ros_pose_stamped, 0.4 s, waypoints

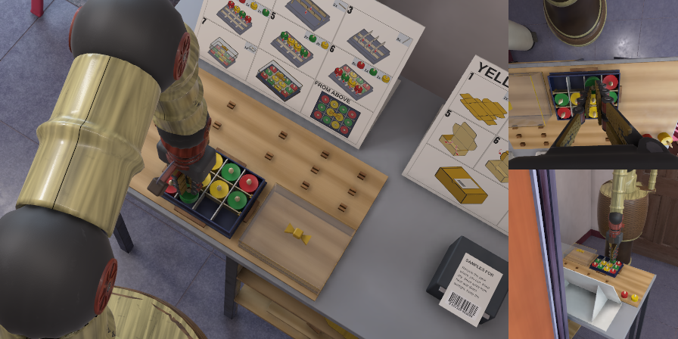R 451 -21 73, 0 0 -100, 34 94 0, 9. Camera 2 -177 1347, 37 3 -93, 20 -98 5
pose: {position: {x: 0.4509, y: -0.0205, z: 0.0734}, orientation: {x: 0.175, y: 0.985, z: 0.000, w: 0.002}}
gripper: {position: 0.0087}

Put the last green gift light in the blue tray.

pose: {position: {x: 0.4502, y: -0.0212, z: 0.0638}, orientation: {x: 0.175, y: 0.985, z: 0.000, w: 0.002}}
gripper: {position: 0.0053}
